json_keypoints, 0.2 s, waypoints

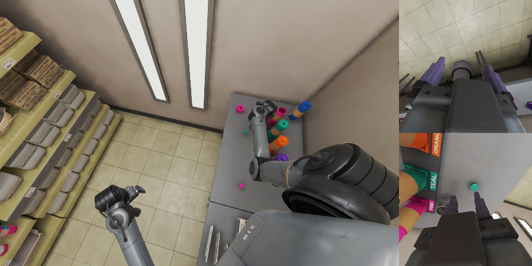R 251 -605 927, 0 1 -100, 51 86 1, 41. L 432 167 1010, 0 0 -100, 0 -100 0, 94. Base. Head -46 65. Camera 202 -43 1777, 29 -30 -91, -72 -70 0
{"right": {"points": [251.2, -605.4, 1046.7, 235.9, -631.1, 926.5, 266.9, -578.4, 926.8]}, "left": {"points": [432.1, 166.7, 1129.5, 432.2, 109.8, 1009.5, 432.2, 223.8, 1009.6]}, "base": [0.0, 0.0, 0.000], "head": [-0.800, 1.138]}

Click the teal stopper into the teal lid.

{"right": {"points": [269.2, -590.7, 1008.7, 259.2, -619.9, 888.8, 278.1, -561.7, 888.6]}, "left": {"points": [432.4, 166.8, 1130.0, 432.4, 109.8, 1010.0, 432.4, 223.8, 1009.9]}, "base": [-0.1, -0.3, 0.001], "head": [-0.798, 1.137]}
